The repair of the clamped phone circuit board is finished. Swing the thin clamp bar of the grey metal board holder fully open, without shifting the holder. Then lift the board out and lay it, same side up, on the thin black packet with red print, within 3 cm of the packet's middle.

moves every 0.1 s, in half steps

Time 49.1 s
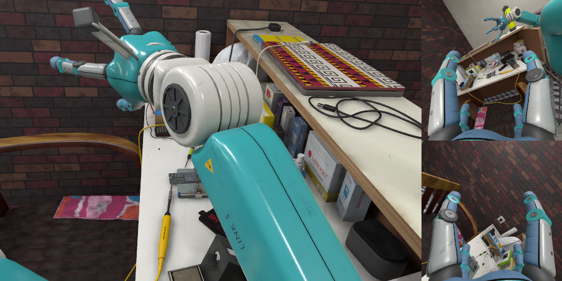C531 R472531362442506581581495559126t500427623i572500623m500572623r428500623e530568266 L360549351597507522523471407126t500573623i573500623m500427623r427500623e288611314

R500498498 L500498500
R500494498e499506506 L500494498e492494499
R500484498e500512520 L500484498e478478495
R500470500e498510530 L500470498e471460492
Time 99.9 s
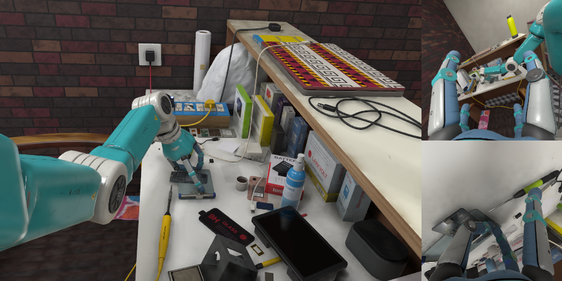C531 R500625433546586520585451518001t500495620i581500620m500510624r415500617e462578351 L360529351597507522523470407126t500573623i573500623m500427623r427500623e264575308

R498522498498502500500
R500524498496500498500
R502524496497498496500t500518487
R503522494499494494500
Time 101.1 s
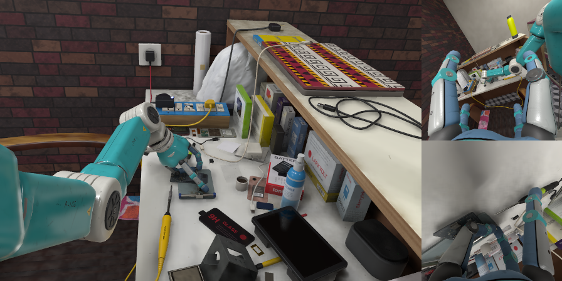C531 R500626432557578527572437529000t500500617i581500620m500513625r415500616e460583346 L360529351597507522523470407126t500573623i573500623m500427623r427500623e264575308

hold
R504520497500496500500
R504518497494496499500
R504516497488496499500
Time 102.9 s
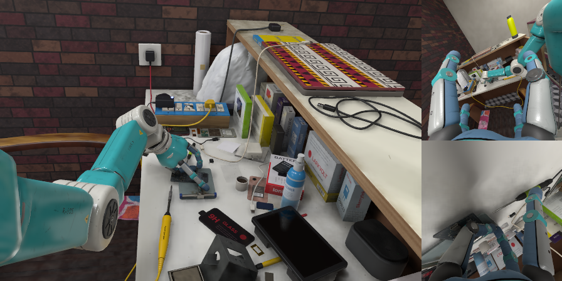C531 R500625432560573532569432525000t500500618i581500620m500513626r418500619e460586344 L360529351597507522523471407126t500573623i573500623m500427623r427500623e264575308

R501540492521502509500
hold
hold
R503542492521502509500
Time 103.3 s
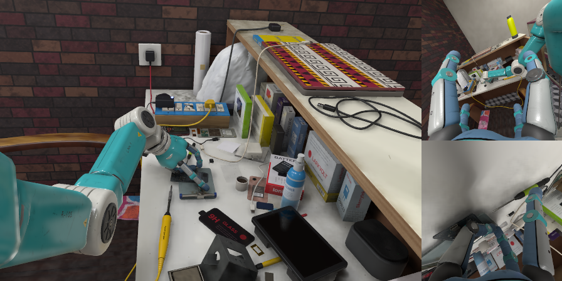C531 R500625432561572533568431524000t500500618i581500620m500513626r418500619e460587343 L360529351597507522523471407126t500573623i573500623m500427623r427500623e264575308

R503542492525502507500
R503542492527502507500
R503544492529502510500
R505544491529502510500t500523480m500465465r506500503
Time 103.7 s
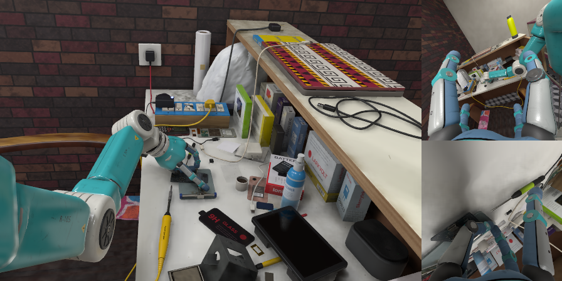C531 R500624433563568537566428520000t500495621i581500620m500506622r417500618e459588341 L360529351597507522523470407126t500573623i573500623m500427623r427500623e264575308

R505546491527502511500
R505548493525502513500
hold
Rr505500503
hold
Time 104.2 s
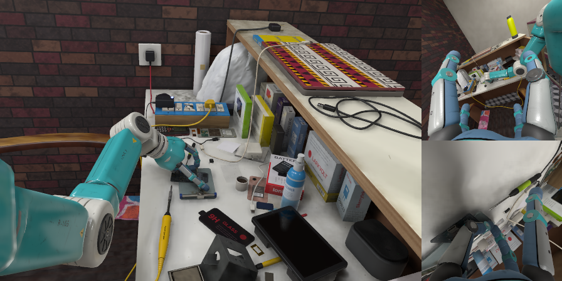C531 R500624433565566539565426517000t500495621i582500620m500505622r416500617e459589340 L360529351597507522523471407126t500573623i573500623m500427623r427500623e264575308

hold
R503548492525502511500
R503548490525502509500
R503546490525502507500
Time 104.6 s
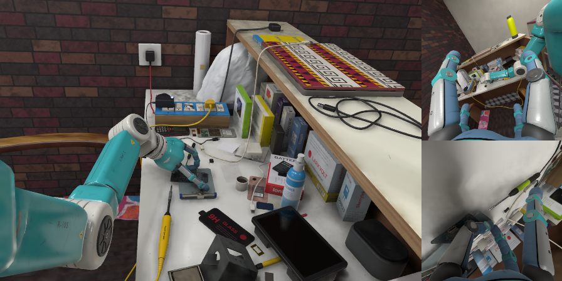C531 R500624432566563540563424516000t500495621i582500620m500505622r416500617e459590339 L360529351597507522523471407126t500573623i573500623m500427623r427500623e264575308

R503546490528504505500
R503544490528504505500
R503544490525504507500
R503544490523504509500
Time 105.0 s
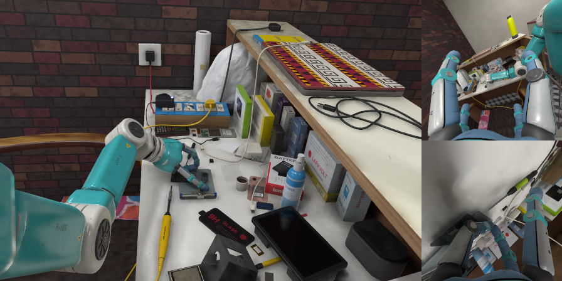C531 R500623432570558542559420512000t500495621i582500620m500505623r416500617e458591338 L360529351597507522523471407126t500573623i573500623m500427623r427500623e264575308

hold
hold
R507544489523500511500
R509544489523496509500
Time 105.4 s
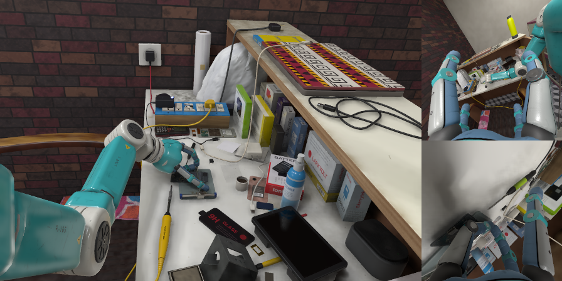C531 R500623432570557543559420511000t500495621i582500620m500505623r416500617e458591338 L360529351597507522523471407126t500573623i573500623m500427623r427500623e264575308

R513544490525496509500
R517542490525494509500
R519544490523492507500
R519544490523492507500r506500503
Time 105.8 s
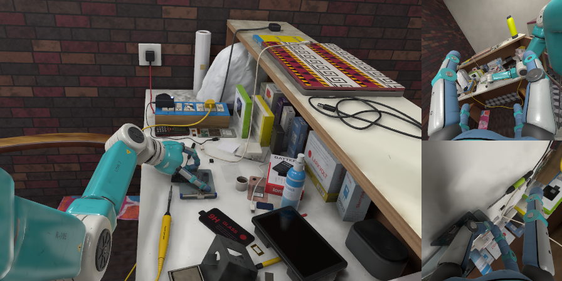C531 R500623432569554548557418511000t500495621i582500619m500505623r412500615e459593335 L359529351597507522523471407126t500573623i573500623m500427623r427500623e264575308

R517542490523494509500r506500503
Rt500523480r506500504
R515544492r506500504
Rr506500504
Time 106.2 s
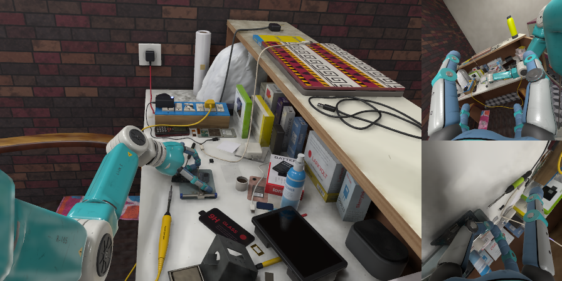C531 R501623432568554549556418511000t500495621i582500619m500505623r410500613e460594334 L359529351597507522523471407126t500573623i573500623m500427623r427500623e264575308

hold
R513540492521500507500
R511536491524500505500
R509534491522500503500
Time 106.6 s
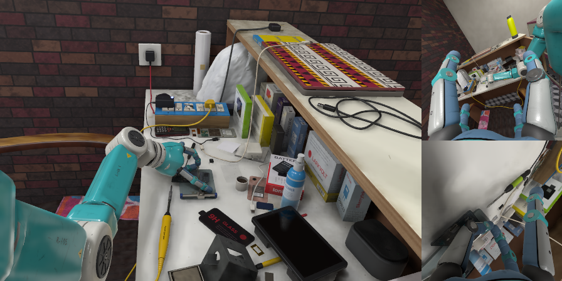C531 R501622432569552550555417509000t500495621i582500619m500505623r410500613e460594334 L360529351597507522523471407126t500573623i573500623m500427623r427500623e264575308

R509530493522500501500
R507528493522500501500
R507524493522502501500
R505522493520502498500
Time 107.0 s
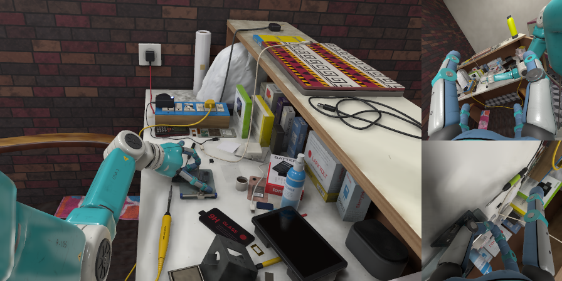C531 R501622432572547552552415505000t500496621i582500619m500506623r410500613e459595333 L360529351597507522523470407126t500573623i573500623m500427623r427500623e264575308

R503520492520500498500
R503516492518502498500
R501514494517502496500
R501514494517500496500
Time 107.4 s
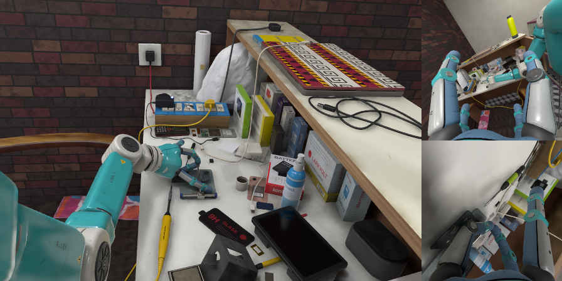C531 R501621432573542553549413502000t500496621i583500619m500506623r410500613e459596331 L360529351597507522523470407126t500573623i573500623m500427623r427500623e264575309

R501512494516498498500
R503512494514496498500
R503512494512496498500
R505512493512496498500
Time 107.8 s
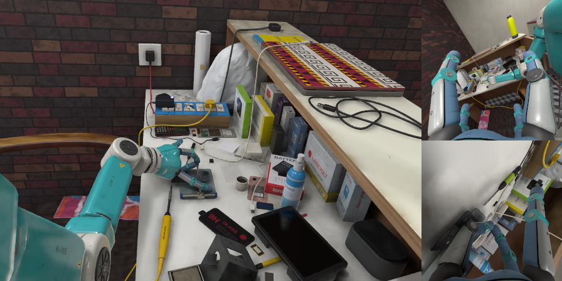C531 R500621432573540556548412500000t500496621i583500619m500506623r410500613e459597330 L360529351597507522523470407126t500573623i573500623m500427623r427500623e264575309

R505512493512496498500
hold
hold
hold
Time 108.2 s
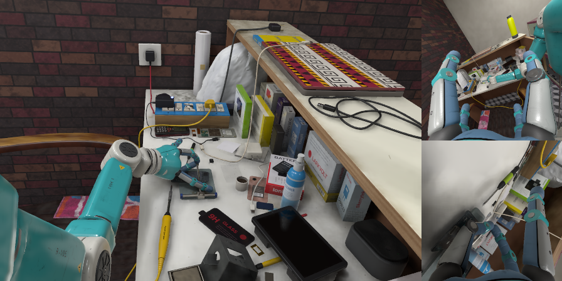C531 R500621432573538557547412499000t500496621i583500619m500506623r411500613e460598329 L360529351597507522523470407126t500573623i573500623m500427623r427500623e264575308

R507516495504498502500
R506518497501498506500
R504518497499498508500
R504518497499496508500
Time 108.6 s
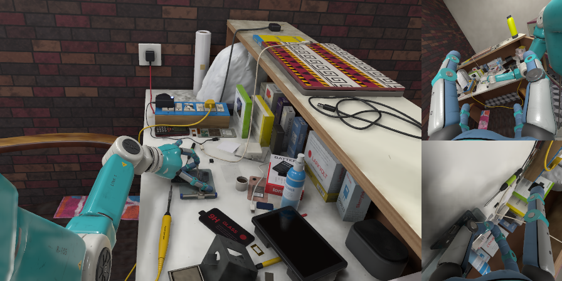C531 R500621432571544556550414504000t500495621i583500619m500505623r411500613e460597330 L360529351597507522523470407126t500573623i573500623m500427623r427500623e264575308

R504520497499496508500
R504520497499498510500
R504520497499498510500
R504522497499496510500
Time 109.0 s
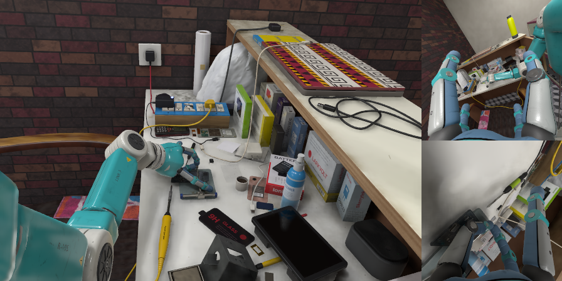C531 R500622432567551554554417511000t500495622i583500619m500505623r411500614e460596331 L360529351597507522523470407126t500573623i573500623m500427623r427500623e264575308

R504522497499496510500
R504522497499498510500
R504522497497498508500
R504520497495498505500
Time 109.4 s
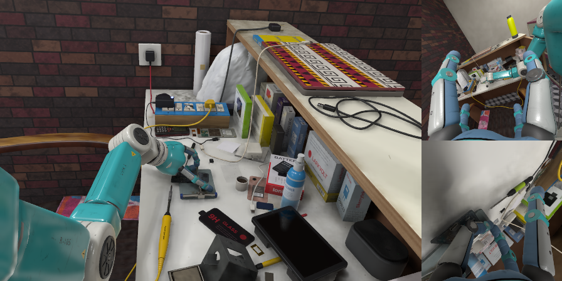C531 R500623433564558550558421518000t500495622i583500619m500505622r411500614e461594333 L360529351597507522523470407126t500573623i573500623m500427623r427500623e264575308

R505518495494498501500
R505516495492498499500
R504514497490498499500
R504512497490498499500
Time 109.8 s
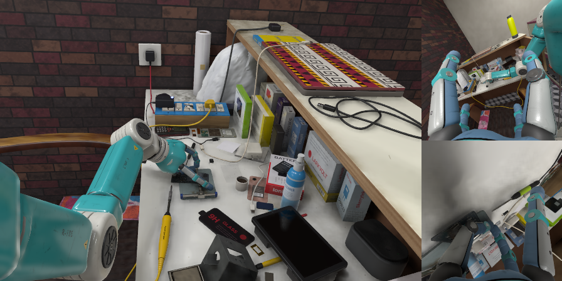C531 R500624433563563545558423526000t500495621i583500619m500505622r414500616e461592336 L360529351597507522523470407126t500573623i573500623m500427623r427500623e264575308

R504512497488498499500r505500503
R504510497488498499500
Rr505500503
R505510495496500498500
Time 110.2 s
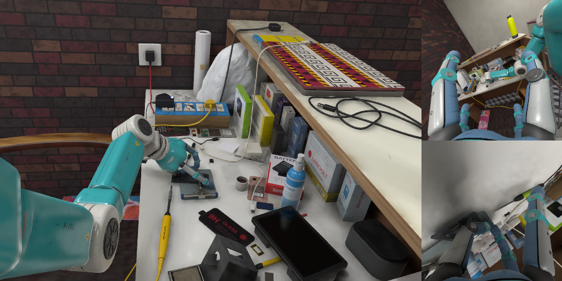C531 R500624433563566542558425531000t500496621i583500619m500505622r419500619e461591338 L360529351597507522523470407126t500573623i573500623m500427623r427500623e264575308

Rt500522481r504500502
Rr504500502
hold
hold
R503510494504502502500r502500501
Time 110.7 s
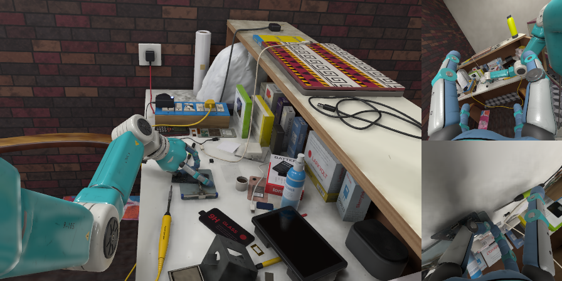C531 R500624433563566541558425531000t500495621i583500619m500505622r423500621e461590339 L360529351597507522523470407126t500573623i573500623m500427623r427500623e264575308

R500512496510506503500
R500514496512508503500
R500514496510506503500
R499518496512506503500
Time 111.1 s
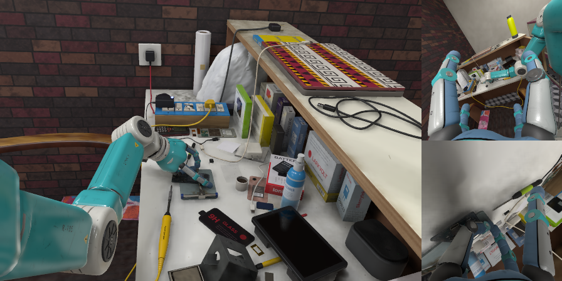C531 R501624433564564543560424525000t500495621i583500619m500504622r423500621e460591338 L360529351597507522523470407126t500573623i573500623m500427623r427500623e264575308

R499520496516506502500
R497522494518504502500
R497524494520504504500
R499528494521506507500
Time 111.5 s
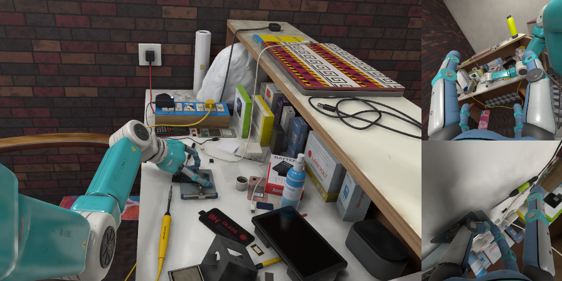C531 R501623433566559546557421520000t500495621i583500619m500504622r423500621e460592336 L360529351597507522523471407126t500573623i573500623m500427623r427500623e264575308

R499530494523506509500
R499534492523506509500
R499536492525504511500
R499538492
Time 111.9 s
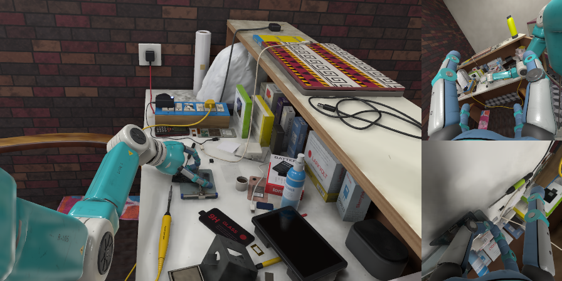C531 R501623433568554549555418514000t500495621i583500619m500504622r423500620e460594335 L360529351597507522523471407126t500573623i573500623m500427623r427500623e264575308

R499540492518504514500
hold
hold
R501542492520502519500
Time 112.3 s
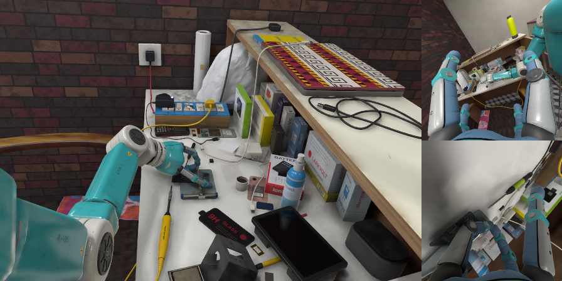C531 R501623433568554549555417514000t500495621i583500619m500504622r423500620e460594334 L360529351597507522523471407126t500573623i573500623m500427623r427500623e264575308

R503546492522502521500
R505552493523504523500
R505556493525504525500
R505556491527502526500
